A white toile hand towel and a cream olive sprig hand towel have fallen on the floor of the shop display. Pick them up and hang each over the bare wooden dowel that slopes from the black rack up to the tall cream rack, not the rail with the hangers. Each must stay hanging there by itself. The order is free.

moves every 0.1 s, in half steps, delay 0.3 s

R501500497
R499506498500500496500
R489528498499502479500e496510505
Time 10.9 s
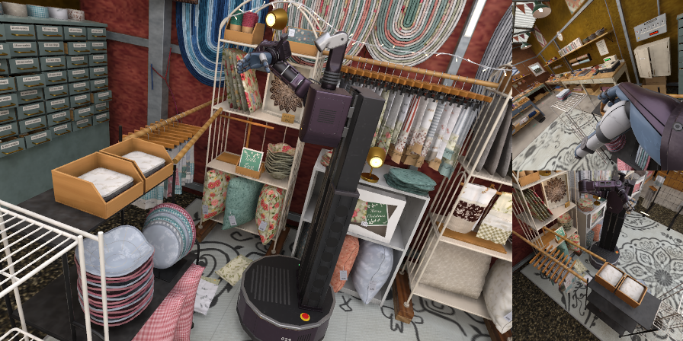C524 R502532538499542409400499501081t513490603i518589604m503590605r489590602l476588586e512527642

R473568498494504449500e490528511
R456610502488510418500e481552519
R447648510480520387500e478572526
R445678521470536360500e483588532
R445704533464554338500e489602538
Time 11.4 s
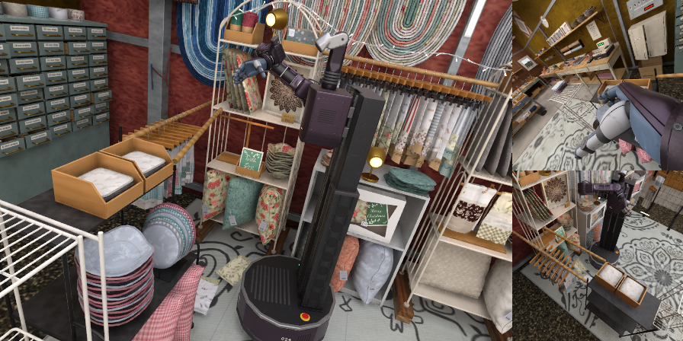C524 R499542538508537407404526502081t513490603i518589604m503590605r489590602l476588586e511530643

R446718549462574328500e497614540
R451734569464596328500
R461756596469614332500e521616541
R483766622479622348500e529584538
R506766648491628366500
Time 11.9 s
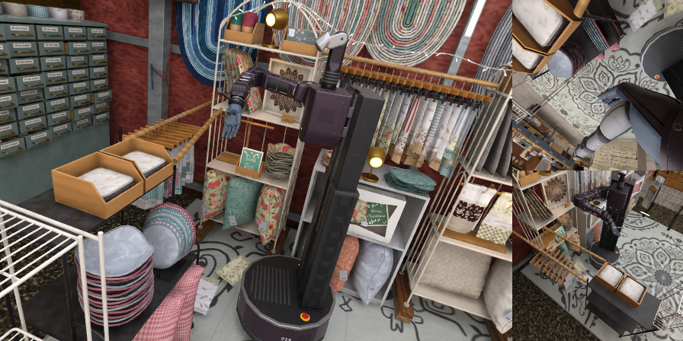C524 R481601550470500404531595490081t513490603i518589604m503590605r489590602l476588586e509565655

R539742658501620390500
R560702654510604415500
R565652632514582439500
R554598592511554462500
R530546543508526483500
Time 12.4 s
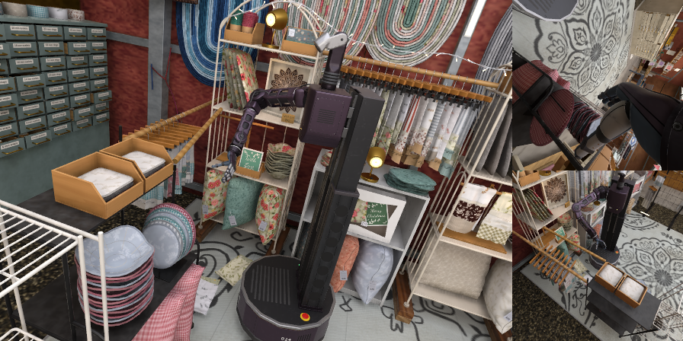C524 R485670591426562473551525418081t513490603i518589604m503590605r489590602l476588586e519587664

R510512512504508495500
hold
hold
hold
R501500497
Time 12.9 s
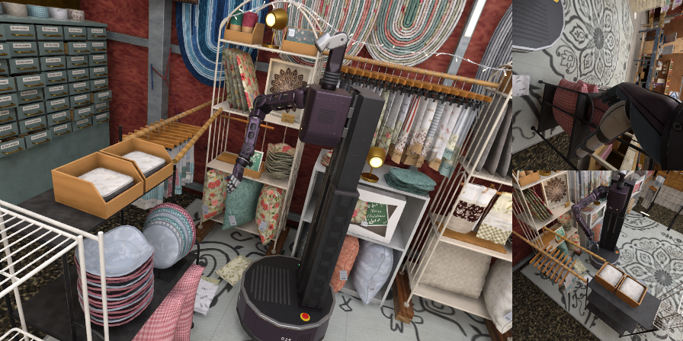C524 R493684605434575495532522408081t513490603i518589604m503590605r489590602l476588586e523591666

hold
R501502497
R499508498e498506497
R499518498e496516498
R501526497e498526501
R502532499e501534502
R502538499e503538501
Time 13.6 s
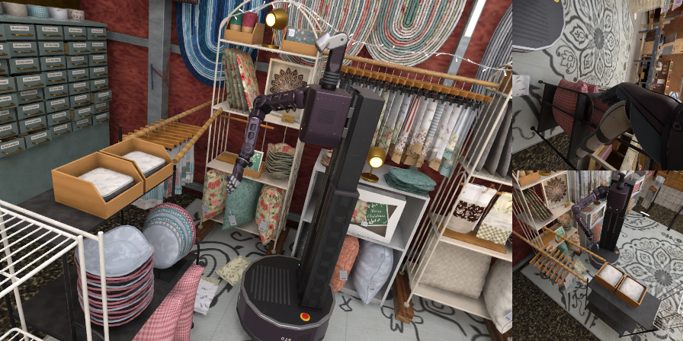C524 R492685605434575495533522408081t513490603i518589604m503590605r489590602l476588586e522593665

R502546499e504546500
R501548497e504548500
R501540497e503542501
R501536497e501538502
R502538499e501538502
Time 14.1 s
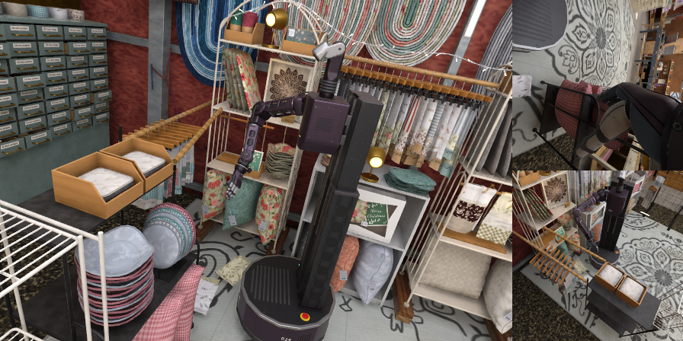C524 R493695605434575495533522408081t513490603i518589604m503590605r489590602l476588586e522602665

R500538500e501540502
R500540500e501540502
R502538499e500540500
R501536497e500536500
R501536497e500538500
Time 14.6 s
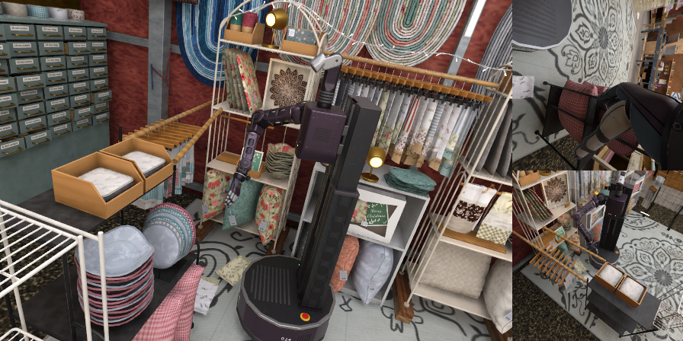C524 R492706605434575495533522408081t513490603i518589604m503590605r489590602l476588586e523613665

R501540497e501540502
R502540499e501542502
R502540499e501542502
R500540500e500540500
R500538500e500540500
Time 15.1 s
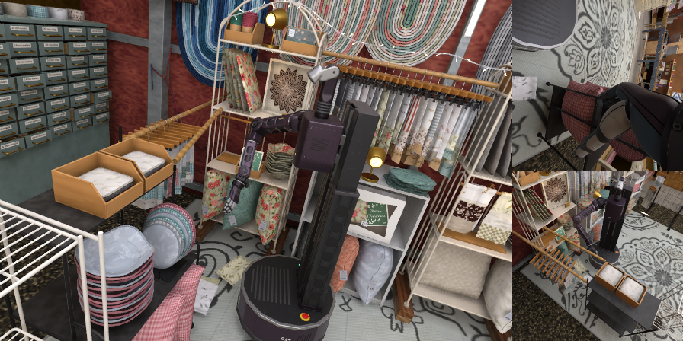C524 R492718605434575495533522408081t513490603i518589604m503590605r489590602l476588586e523626665

R501538497e500538500
R501538497e500540500
R502540499e501542502
R500542500e501544502
R500544500e501544502
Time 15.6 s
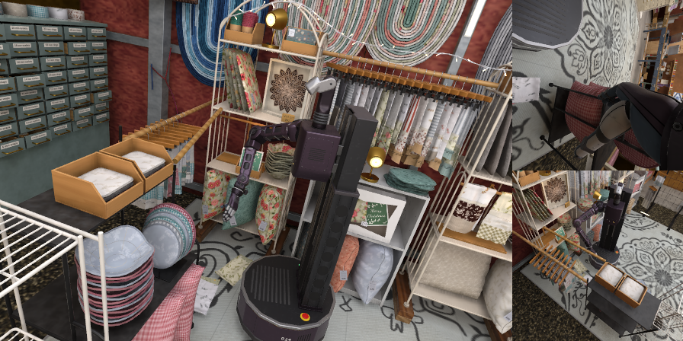C524 R492729605434575495533522408081t513490603i518589604m503590605r489590602l476588586e523637665

R502542499e500544500
R502542499e500542500
R499540498e500540500
R501538497e500540500
R502538499e501540502
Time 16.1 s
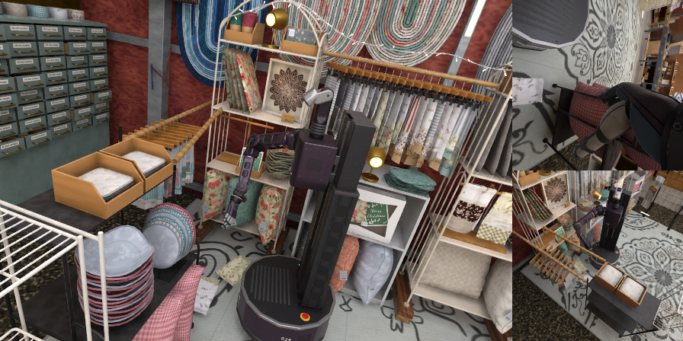C524 R493741605434575495533522408081t513490603i518589604m503590605r489590602l476588586e523649665

R500540500e501540502
R500540500e501542502
R502542499e501544502
R502542499e500544500
R501536497e498538501
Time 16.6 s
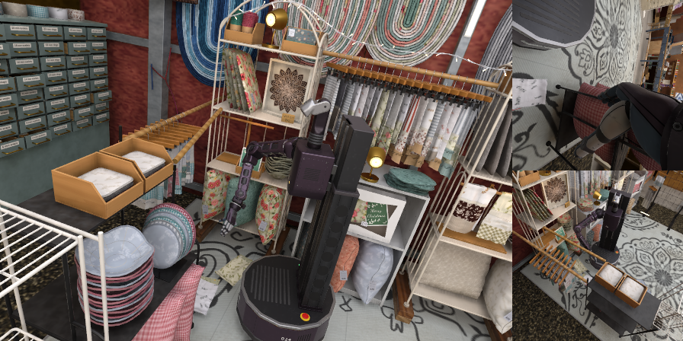C524 R492751605434575495533522408081t513490603i518589604m503590605r489590602l476588586e523657665

R499528498e496530500
R500522500e497522502
R502514499
hold
hold
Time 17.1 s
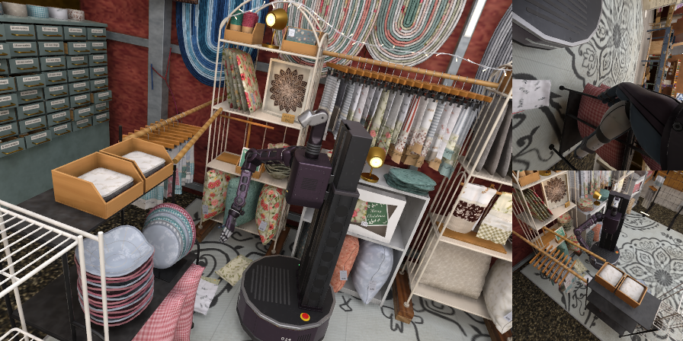C524 R492761605434575495533522408081t513490603i518589604m503590605r489590602l476588586e522669666

hold
hold
R500502500
R500508500e500508500
R502516499e498516501
R501522497e498524501
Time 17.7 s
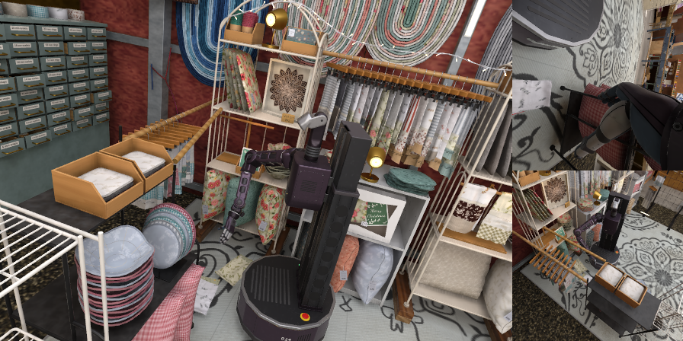C524 R492763605434575495533522408081t513490603i518589604m503590605r489590602l476588586e522670666

R499528498e501530502
R500536500e501536502
R500544500e501544502
R502550499e503550501
R502554499e506554498
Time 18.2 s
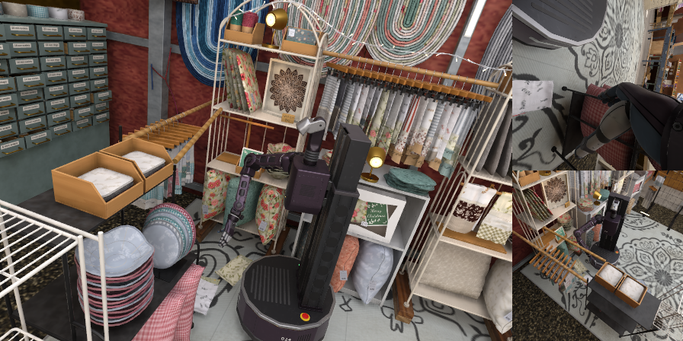C524 R492770605434575495533522408081t513490603i518589604m503590605r489590602l476588586e522677666

R502548499e504550500
R500540500e501542502
R500542500e500544500
R499540498e500542500
R501540497e500542500
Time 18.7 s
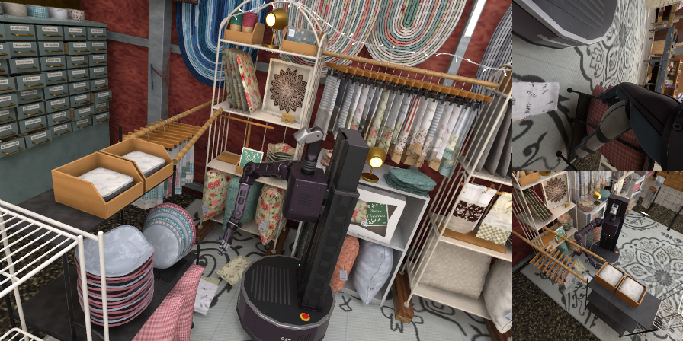C524 R493782605434575495533522408081t513490603i518589604m503590605r489590602l476588586e523688665

R502542499e500542500
R500542500e500542500
R500540500e501542502
R500544500e503546501
R502542499e502544499
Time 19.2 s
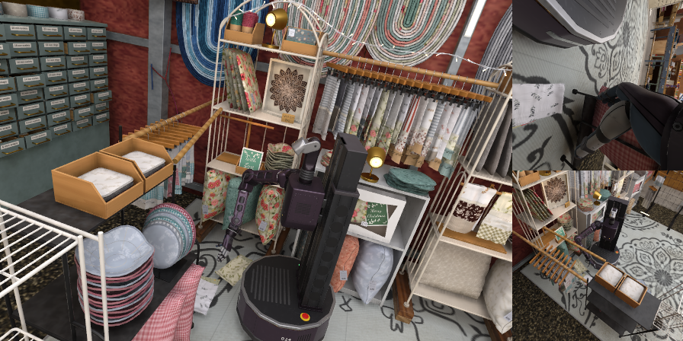C524 R493794605434575495533522408081t513490603i518589604m503590605r489590602l476588586e523699665

R501534497e498536501
R502538499e498540501
R500544500e500544500
R500544500e503546501
R500540500e501542502
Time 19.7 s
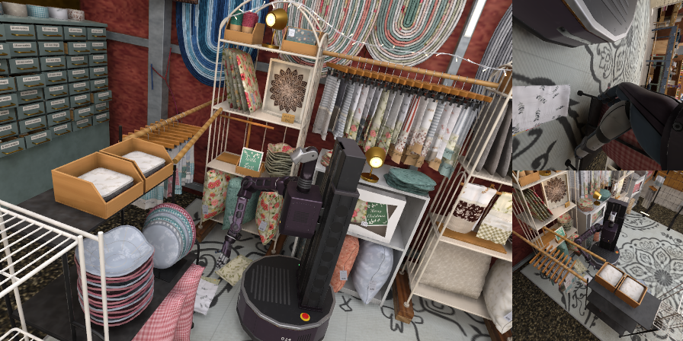C524 R493805604434575495533522408081t513490603i518589604m503590605r489590602l476588586e523711665

R500540500e500542500
R500542500e500542500
R500542500e500542500
R502540499e500540500
R501538497e500540500
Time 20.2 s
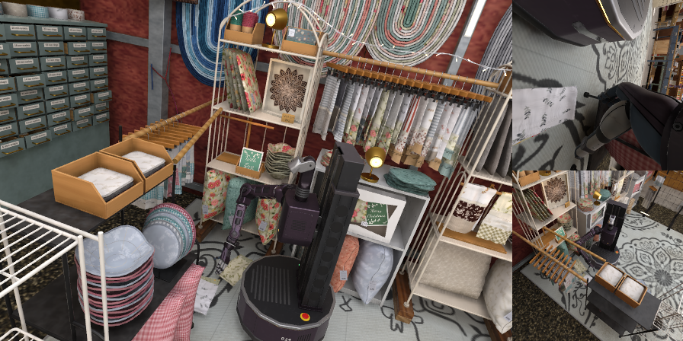C524 R492818605434575495533522408081t513490603i518589604m503590605r489590602l476588586e523725665

R499540498e500542500
R500544500e501544502
R500542500e501544502
R500542500e500542500
R500540500e500542500
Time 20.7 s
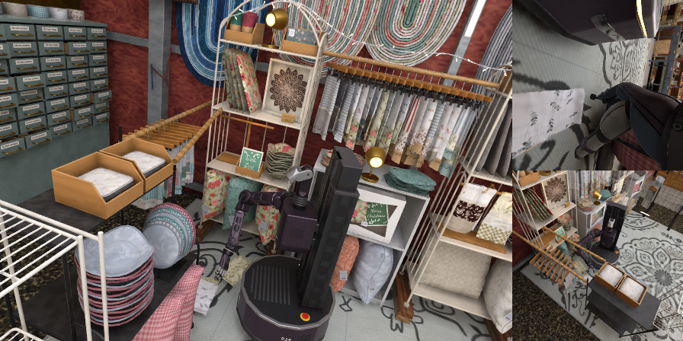C524 R492829604434575495533522408081t513490603i518589604m503590605r489590602l476588586e523736665

R500538500e498538501
R500532500e497532502
R500522500e497524502
R502514499e498516501
R500508500
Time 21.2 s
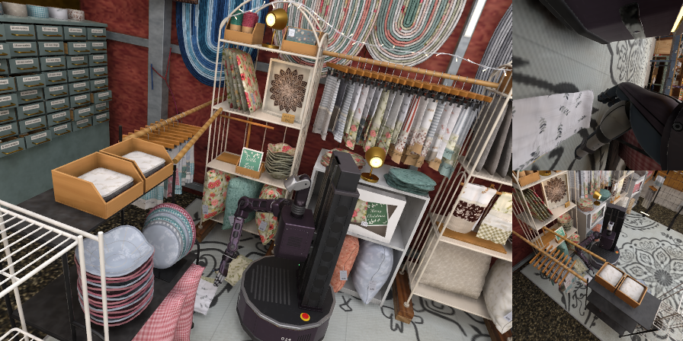C524 R492839605434575495533522408081t513490603i518589604m503590605r489590602l476588586e522745665

hold
hold
hold
R486498492496504498500t500501500r500496500l500497502
R470498486492508495500t500512503i500494502m500496501
R456510479487514494500t500503501i500497501m500496500l500498501
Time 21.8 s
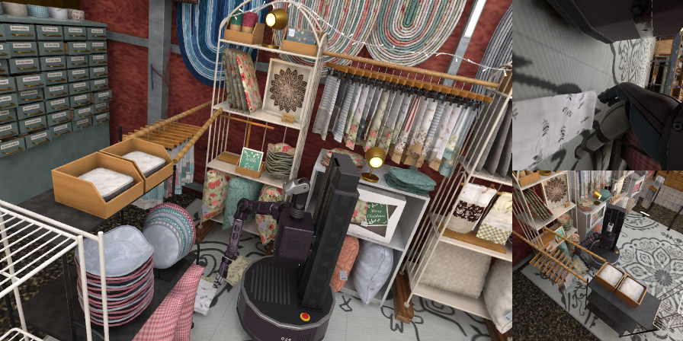C524 R492842605434575495533522408081t513490603i518589604m503590605r489590602l476588586e522749666

R443524474483518492500t500515503i500493502m500496500
R447540477483520492500t500497499i500500499m500499499
R460554483484518494500
R475556490488516496500
R486552497492514498500
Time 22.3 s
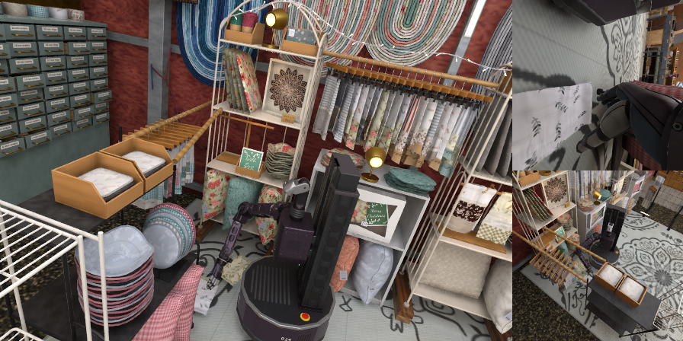C524 R481845600438578494523511403071t513500606i518582606m503585605r490586602l477584588e526761662

R493548497493510500500
R498548497493510500500
R499548498494510499500
R502546499496508500500
R502542499496508500500
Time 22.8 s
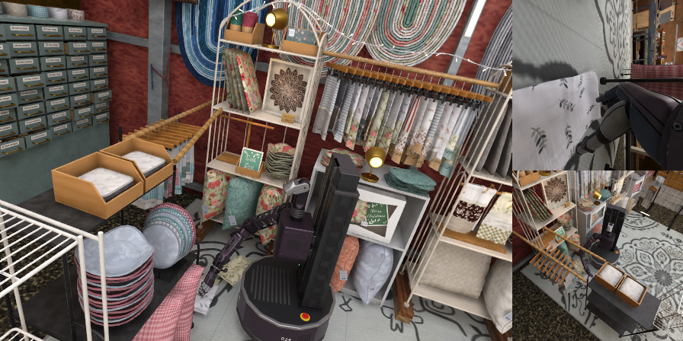C524 R476858598440580494512501401078t513493604i518582606m503586605r490586602l477583588e535776654

R502534499496508500500
R502520499
hold
Ri501505499
Rt503501501i502506498
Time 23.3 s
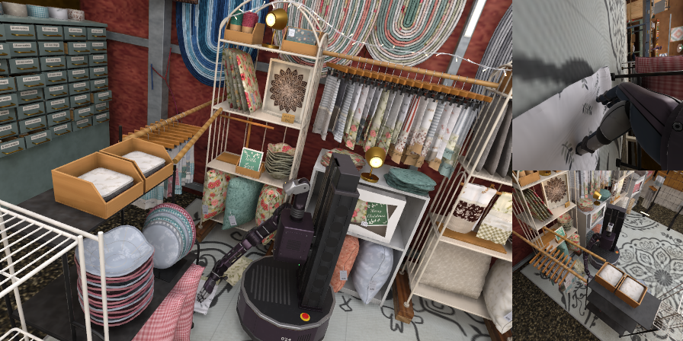C524 R476870598440580494503495400079t511492604i517581606m503586605r490586602l477583588e542787640

Rt503507501i502502498m500494500r500495500l500495502
Ri502500499
Rm500494500r500495500l500495502
Rt503507501i501494500m500494500r500495500l500495501
Rt503508501m500494500r500495500l499495500
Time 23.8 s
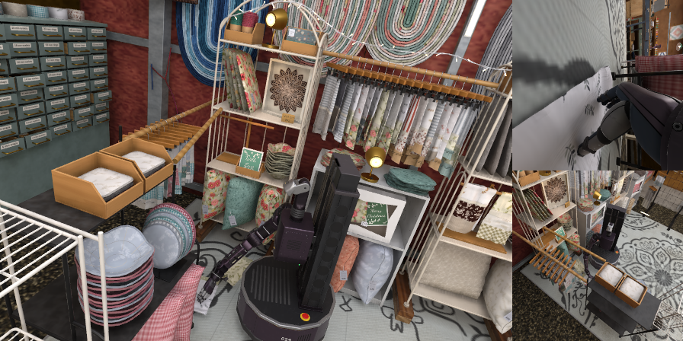C524 R477870598439579495503496400078t510493604i516584606m503583605r490583602l477580590e542787640

Rt503508501i501493501m500494501r500495500
Rt503508501i501492501m500495500r500495500
Rt504507501m500495500r500495500l500497500
Rt504507501m500495500r500495500l500494500
Rt504507501i501493501m500495500r500495500
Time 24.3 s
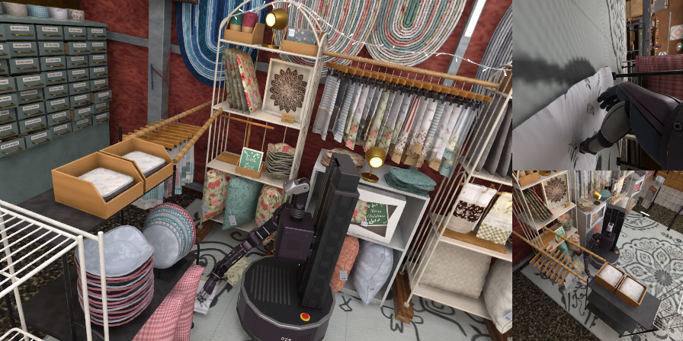C524 R476871598439579495503496400068t509497604i516582605m503573605r490576602l477570592e542787640

Rm500495500r500495500l500495500
Rt503507501m500495500r500495500l500495500
Rt503502500m500495500r500495500l500495500
Rm500495500r500495500l500495500
Ri501498500m500495500r500495500l500495500
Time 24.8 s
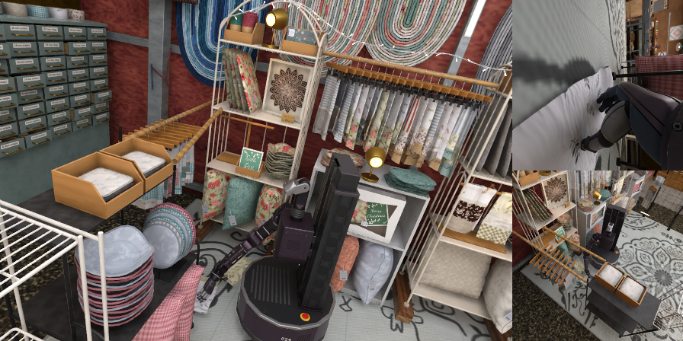C524 R476870598439579494503495400059t509500604i516578605m504565605r490567602l477563592e542787640

Ri501499500m500495500r500495500l500495500
Rm500495500r500495500l500495500
Rm500495500r500495500l500495500
Rm500495500r500495500l500495500
Rm500495500r500495500l500495500
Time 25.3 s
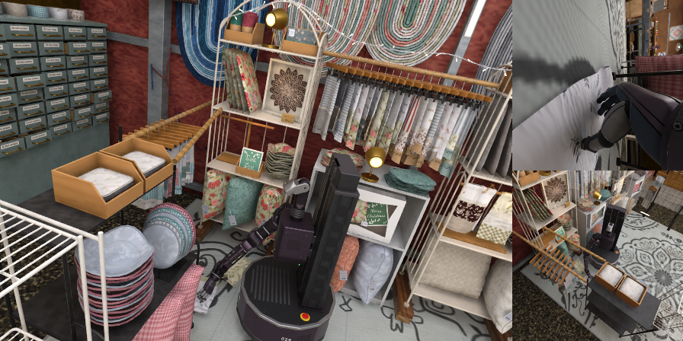C524 R476870598439579494503495400055t509501604i516579605m504557605r490559602l477555592e542787640

Rm500495500r500495500l500495500
Rm500495500r500495500l500495500
Rm500495500r500495500l501495500
Rm500495500r500495500l501494500
Rm500495500r500495500l500495500
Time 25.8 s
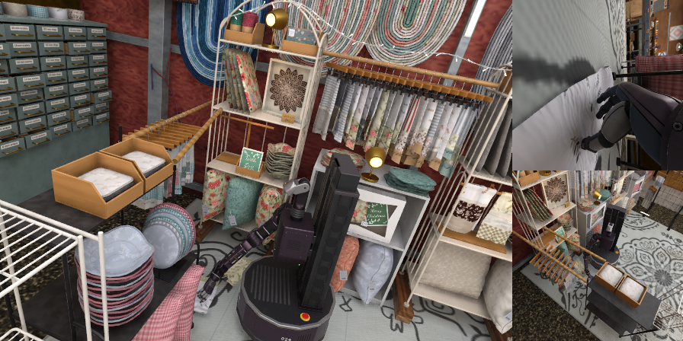C524 R476870598439579494503495400051t509501604i516579605m504549605r490551602l476547592e542787640

Rm500495500r500495500l500496500
Rm500495500r500495500
Rm500495500r500495500
Rt504519500i501489501m500496498r500510500l499510500
Rt505537495i501479500m501493495l500515500
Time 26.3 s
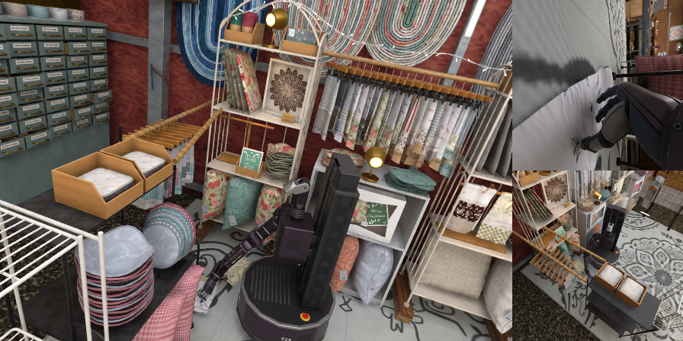C524 R476870598439579494503495400047t509501604i516579605m504542606r490544602l477540592e542787640

Rt507550485i501471497m501490492r500509500
Rt507541482i501470494m501489494r500497500l501501500
Rt505529484i501473493r500490500l500492500
Rt502522488i501480494r500489500l500489500
Ri501482494r500492499l501492499
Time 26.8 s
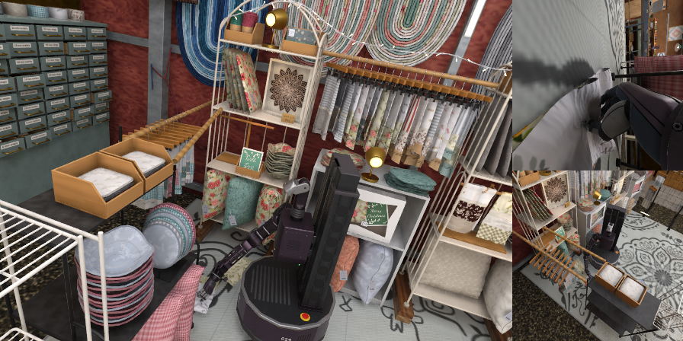C524 R476870597439579494503495400001t515535599i516559604m504538603r489551603l477553592e542787639

Rt500516491i500481494r500494499l501494499
Rt500516490
Rt500516490i500480493
Rt500517490
R500504507
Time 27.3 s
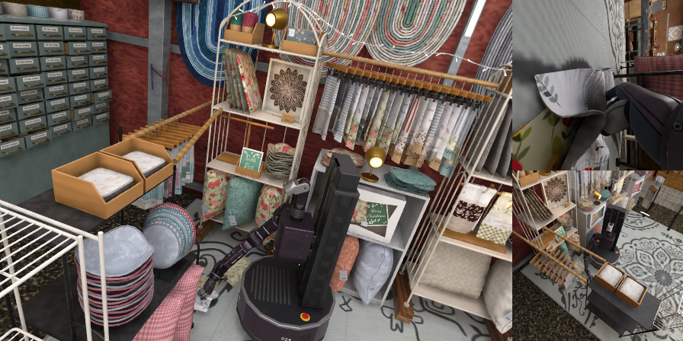C524 R476870597439579494503494400000t517543597i517556604m504535603r489539602l477541592e542787639

R502504506t500517489
R502500506i499479492
R500490500500502500500
R496474493495506503500
R492452484489510505500m501494496
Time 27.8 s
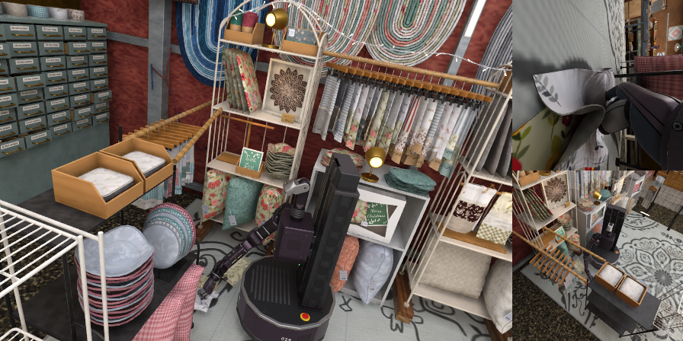C524 R476870597440579494503495400000t518544597i518556604m504534603r489538602l477540591e542787640

R492436477483512506500
R497422469478512510500
R504414462472512508500
R514412455468512506500
R519414452468512506500
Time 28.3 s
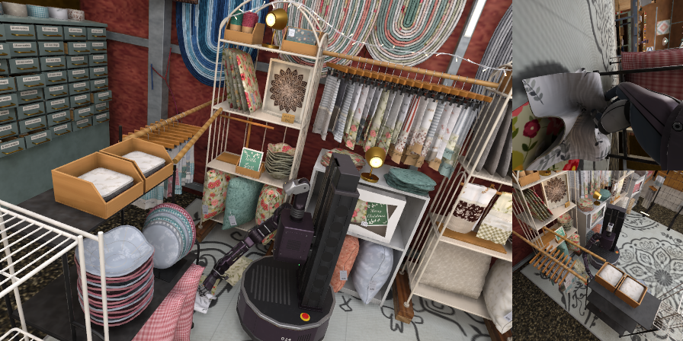C524 R475856592435575490495482402000t519544597i518554604m504532601r489538602l477540591e546785649

R524416452468510506500
R523418454468508506500
R521428458471508507500
R517440463474506504500
R512456474482504502500
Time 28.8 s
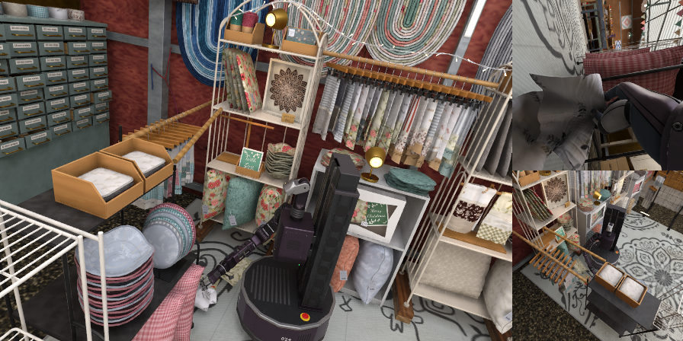C524 R480832579429567476487454412000t519544597i518554604m504531601r489538602l477540591e557788653

R508472483489504502500
R505486490494502502500
hold
hold
hold
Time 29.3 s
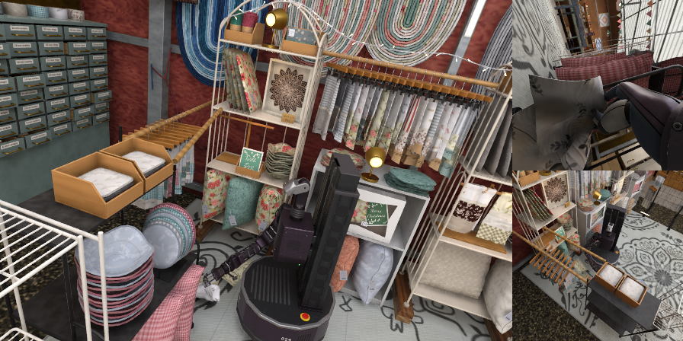C524 R482822573427561470484442420000t519544597i518554604m504530601r489538602l477540591e563791650

hold
hold
hold
R501500497
hold
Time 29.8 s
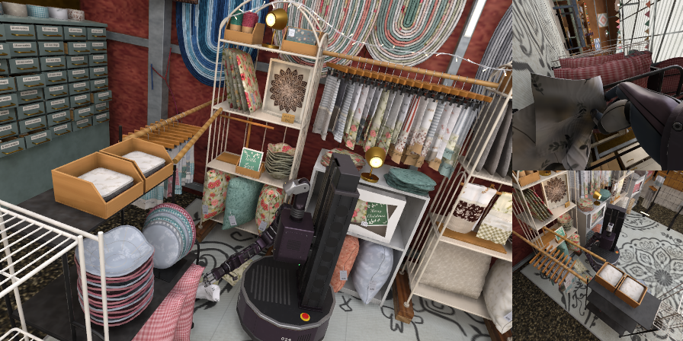C524 R482822573427561469485441420000t519544597i518554604m504530601r489538602l477540591e563791650

hold
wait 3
R500494500e505496497
R500484500e505486497
R500474500e503474498
R500464500e500464500
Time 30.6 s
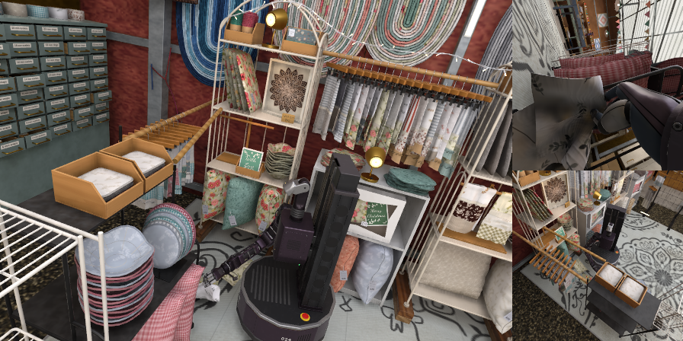C524 R482822573427561469485441420000t519544597i518554604m504530601r489538602l477540591e563791649

R500456500e498458504
R500448500e495454508
R500450500e496456505
R499456498e500458500
R499460498e502460496
